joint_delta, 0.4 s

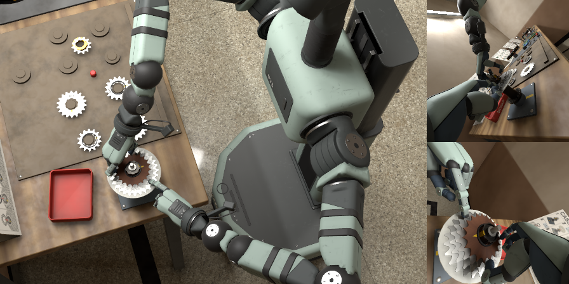R joints 122 16 61 102 42 4 -35, 520 13 958, 0 0 -100, 83 56 -1, 31, tips 12 10 91, 13 69 92, 5 37 63, -8 34 55. L joints 124 66 33 127 -4 -1 -95, 455 129 938, 27 -40 -88, -49 73 -48, 0, tips 27 -65 79, 24 -92 102, 4 -34 54, -8 -32 49. Torso joints 696. Base. Camera 509 588 2453, -13 -35 -93, -95 32 1

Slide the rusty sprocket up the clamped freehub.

R501497502502500500502499t503499500i501497500m500500500r500500500 L503504498501502498498500t501499500i500501500m500500500r500500501 B500500500
